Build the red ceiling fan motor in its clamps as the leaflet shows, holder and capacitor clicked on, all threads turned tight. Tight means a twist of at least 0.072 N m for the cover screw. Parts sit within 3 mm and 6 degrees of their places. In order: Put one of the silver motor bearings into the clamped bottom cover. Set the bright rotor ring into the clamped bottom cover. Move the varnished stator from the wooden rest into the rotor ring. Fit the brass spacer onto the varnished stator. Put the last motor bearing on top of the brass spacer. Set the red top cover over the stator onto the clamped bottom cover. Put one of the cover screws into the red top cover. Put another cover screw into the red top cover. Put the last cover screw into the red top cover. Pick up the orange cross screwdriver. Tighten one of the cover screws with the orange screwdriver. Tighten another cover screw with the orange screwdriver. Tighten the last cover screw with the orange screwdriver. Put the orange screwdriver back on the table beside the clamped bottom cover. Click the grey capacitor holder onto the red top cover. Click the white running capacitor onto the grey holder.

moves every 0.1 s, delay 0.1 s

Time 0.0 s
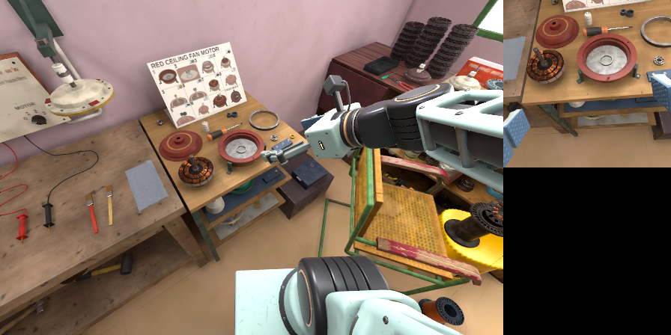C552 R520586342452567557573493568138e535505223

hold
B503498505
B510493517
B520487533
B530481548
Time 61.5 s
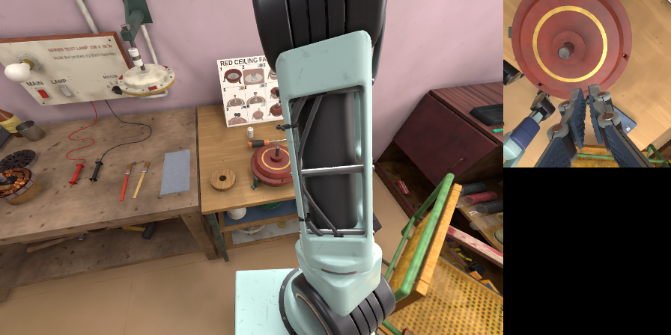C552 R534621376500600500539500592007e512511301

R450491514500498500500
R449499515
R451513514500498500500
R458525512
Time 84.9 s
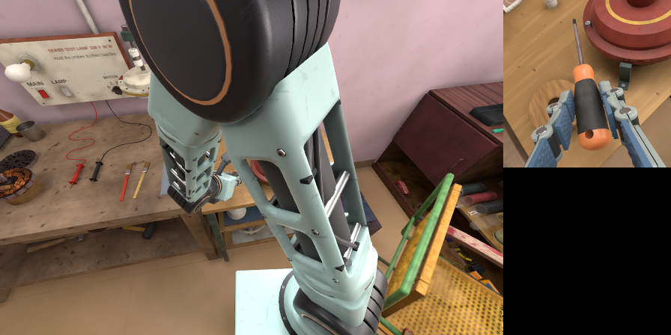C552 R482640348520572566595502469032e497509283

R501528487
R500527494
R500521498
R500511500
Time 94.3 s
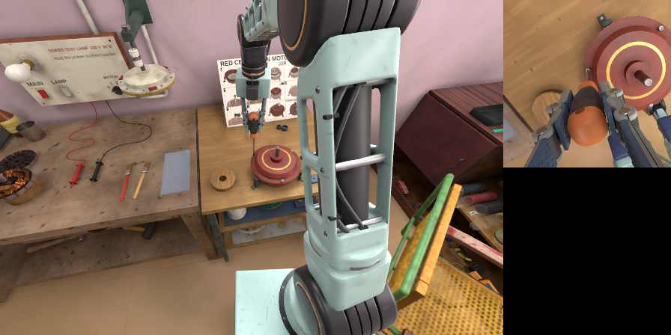C552 R500611385500600501600500491031e518511304

R501505500500547500500e488503499
R500505500499558499500e487503499
R500505499500560499500e488502499
R501505499500560499500e488502499
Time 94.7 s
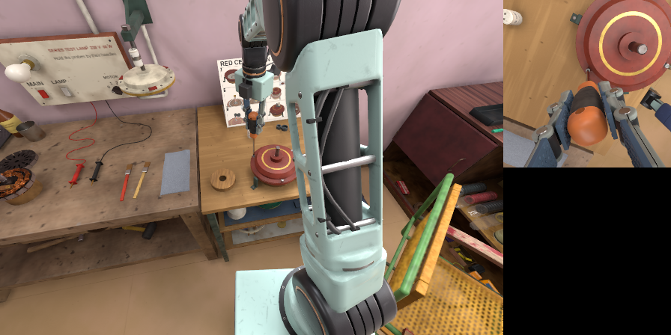C552 R501611386500600500572500431031e514512304

R501505499500561500500e488503499
R500505499499560500500
R500505499499560499500
R499504499500561499500
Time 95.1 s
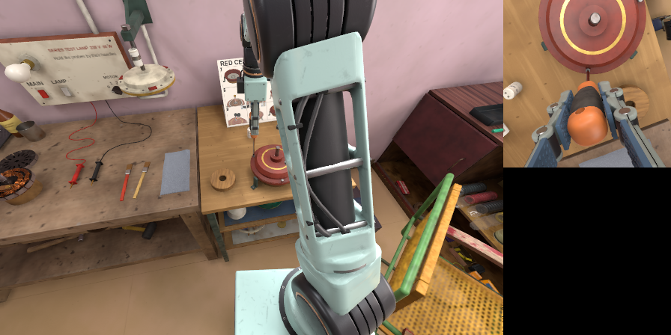C552 R501611385500600500491500400031e509512303

R499504498500561500500
R499504498500560500500e485504498
R499504499500560500500e483505498
R498504499500561500500e483505499
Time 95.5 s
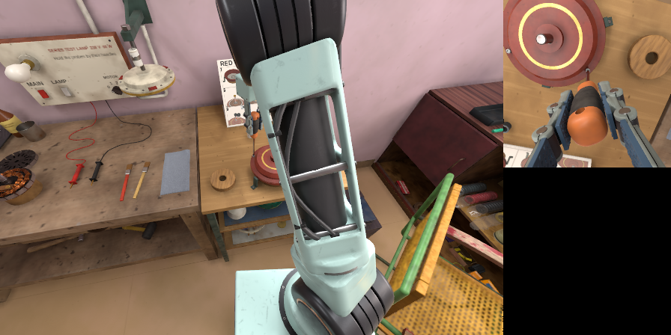C552 R501611385500600500417500444031e504513301

R499504499500561500500e484506499
R498504499500561500500
R498504500500560500500
R498504500500561500500
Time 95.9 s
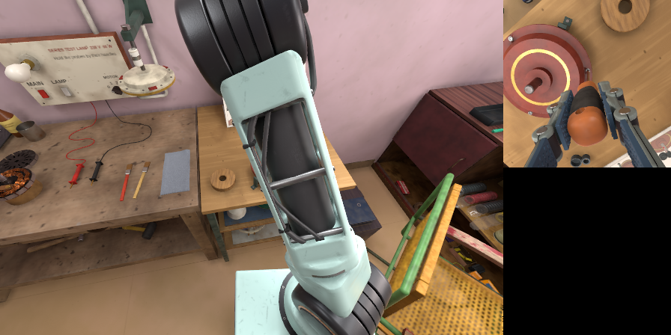C552 R501611384500600500405500530031e497516300

R498504500500560500500e481509499
R498504500500560500500e479511499
R498504501500561499500e479512499
R498504501500561499500e480513500
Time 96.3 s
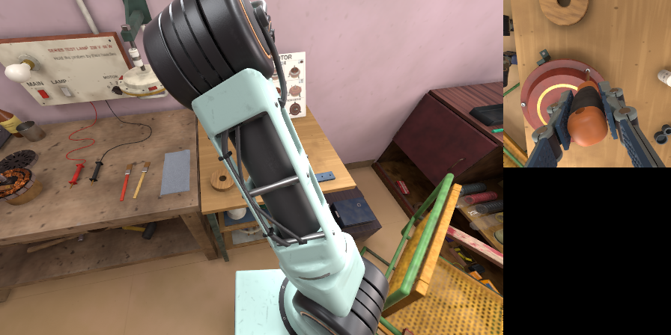C552 R501611384499600500464500593031e490519300

R499503501500557500500e481513500
R499498500500535500500
R499494500500509500500
R500494499500478500500
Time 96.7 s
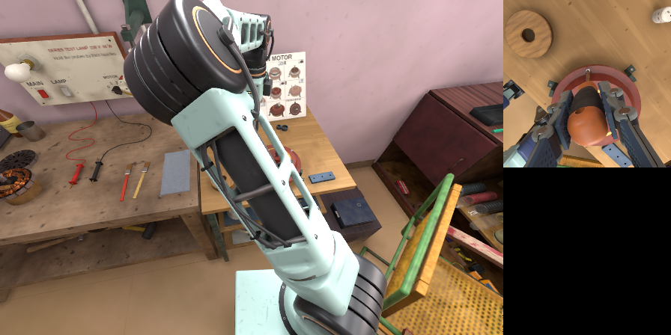C552 R500611384500600500526500596031e483524300

R501497499500454500500
R502499500500444501500
R501500500500442501500e518490500
R501500499500441501500
